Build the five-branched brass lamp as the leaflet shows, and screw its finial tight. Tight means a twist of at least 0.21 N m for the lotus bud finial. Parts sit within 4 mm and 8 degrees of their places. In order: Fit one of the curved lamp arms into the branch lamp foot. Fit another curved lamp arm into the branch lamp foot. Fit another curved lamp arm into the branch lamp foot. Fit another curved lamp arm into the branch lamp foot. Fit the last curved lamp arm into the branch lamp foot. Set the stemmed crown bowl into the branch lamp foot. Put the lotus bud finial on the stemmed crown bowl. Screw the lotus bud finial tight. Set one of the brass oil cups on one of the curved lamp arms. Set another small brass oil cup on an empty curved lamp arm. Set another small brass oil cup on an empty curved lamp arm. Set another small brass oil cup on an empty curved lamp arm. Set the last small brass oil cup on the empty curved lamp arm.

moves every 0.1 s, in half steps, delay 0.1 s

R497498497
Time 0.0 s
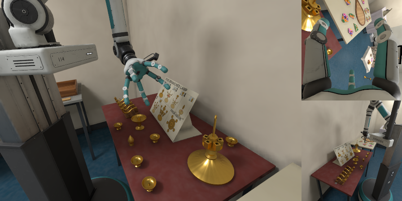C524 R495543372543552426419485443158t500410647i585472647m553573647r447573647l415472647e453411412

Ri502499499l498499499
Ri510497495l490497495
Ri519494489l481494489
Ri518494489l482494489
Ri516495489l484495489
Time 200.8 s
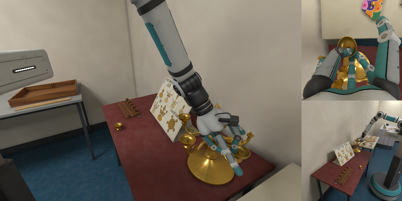C524 R557587338551581471433558545002t500493645i589471645m505508647r493508648l411471645e474450334

hold
hold
R497498497t500508495m494493495r505495497
Rt500501500m500500501r500500499
Rt500499500m500501500r500501500
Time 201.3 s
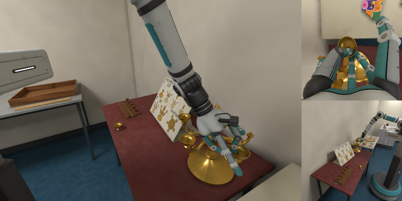C524 R557587337551581471433558545002t500493645i589471645m505508647r493508648l411471645e474450334

hold
Rt500499499m500500499r500500499
Rt500499499i502499499m501501499r499501499l498499499
Rt500496499i503499499m502503499r498503499l497499499
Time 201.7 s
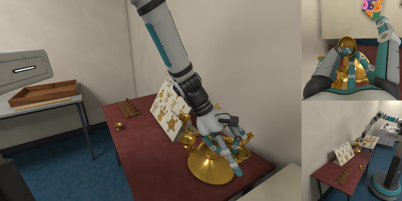C524 R557587337551581471433558545006t500491645i589471645m507509648r492510648l411471645e474450334

R497498500t500495500
Rt500497501i504499498m502503500r498503500l496499498
Ri512496493m501501500r500501500l488496493
Rt500500501i513496492l485495491
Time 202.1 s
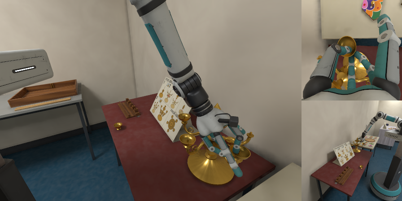C524 R557587338551581471433558545013t500486645i592470644m508512647r490512647l408470644e474451334

Ri512496492l487496491
Ri507498495
hold
Ri502499498
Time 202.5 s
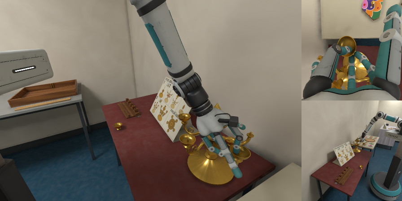C524 R557587338551581471433558545013t500487646i607465635m509512647r491512647l394465634e474451334

R494492500i502499498
R487480504
R477464510t500499501i504499497l498499499
R465450515l497499497
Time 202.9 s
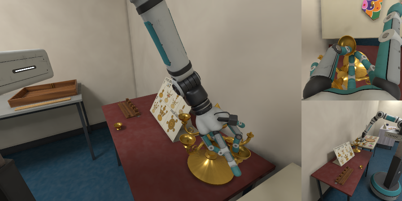C524 R556585338551581471433558545013t500487646i607465634m509512647r491512647l392465633e473449334

R447442519508514500500i504499496l497499497
R421446520521538502500i503499497
R400462521528558507500l497499498
R386482523531570510500
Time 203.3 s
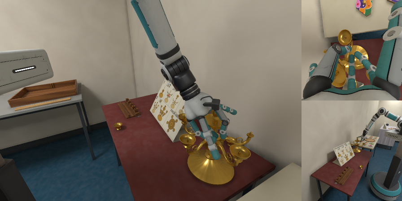C524 R545574343547583471439554558014t500486647i611464631m509512647r491512647l389464630e466436336

R380504525528574513500
R381522530523570514500
R385534534520566517500
R388542534518566516500
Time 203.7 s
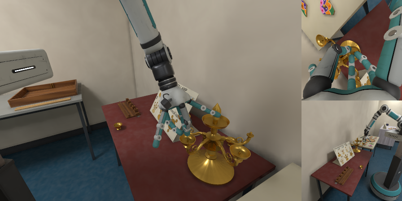C524 R519575349525592470476536590014t500486647i612463630m509512647r491512647l387463629e459429340

R389546536513568518500
R390548543512570519500
R394548550510572518500
R397548553508576517500
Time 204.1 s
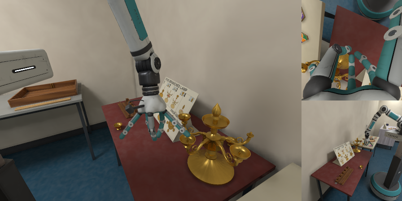C524 R495584358500597474521525595014t500486647i612463630m509512647r491512647l387463629e458433347

R401546557506578519500
R405544565506578519500
R410544573505580520500
R415544579503582521500
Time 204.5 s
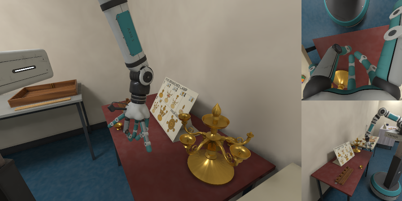C524 R473595372476596485566527570014t500486647i612463630m509512647r491512647l387463629e457441354

R425542587503584521500
R432540594500586521500
R441538602500586524500
R451538607502588526500
